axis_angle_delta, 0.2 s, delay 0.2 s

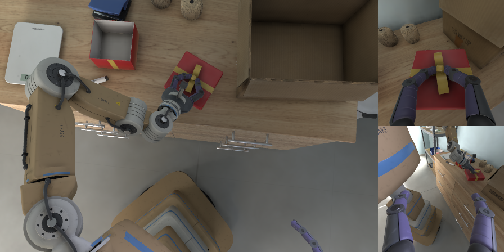R 321 -68 1150, -31 83 -46, 94 33 -4, 126, tips 0 -74 146, 0 74 147. L 460 411 926, 76 29 -58, 35 -94 0, 10, tips 0 12 145, 0 -15 146. Camera 285 210 1877, 8 10 -99, 78 -62 0

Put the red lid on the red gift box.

right position: 0.0 0.0 0.0; rotation: 0.19 -0.98 -0.08 0.1
left position: -0.8 1.8 1.3; rotation: -0.03 0.07 1.00 1.6; gripper: 0.0; thumb: 0.0 -1.2 -0.5; index: 0.0 1.8 -0.8
